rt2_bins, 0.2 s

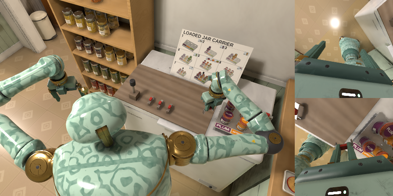R 341 -459 144, 0 1 -100, 23 -97 -1, 21. L 419 218 248, 0 0 -100, 0 -100 0, 110. Base. Camera -171 -121 968, 60 -3 -80, -10 -99 -4

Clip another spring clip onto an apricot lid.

0 116 101 138 128 128 98 233 128 128 128 128 128 128 0 128 128 128
